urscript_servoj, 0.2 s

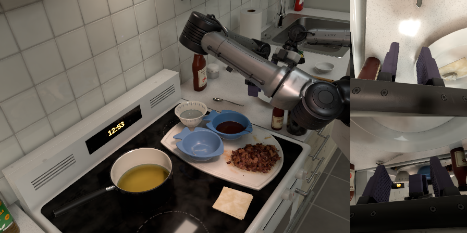R joints 84 3 -88 64 -62 71 110, 546 136 1013, -31 52 -80, -83 -55 -4, 62. L joints -56 134 41 118 -78 60 114, 454 260 1002, 0 0 -100, 82 -57 0, 30. Torso joints 421. Base. Camera -595 606 1677, 81 -1 -58, -9 -99 -10
servoj([1.4692, 0.0500, -1.5425, 1.1114, -1.0871, 1.2437, 1.9280]) # right
rq_move(87) # right
servoj([-0.9747, 2.3408, 0.7124, 2.0623, -1.3690, 1.0387, 1.9911]) # left
rq_move(173) # left
set_torso([0.421])
set_base([0.000, 0.000, 0.0000])

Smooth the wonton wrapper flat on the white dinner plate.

servoj([1.5014, 0.0110, -1.5714, 1.0664, -1.1200, 1.3174, 1.8235]) # right
rq_move(196) # right
set_base([0.000, 0.000, -0.0001])
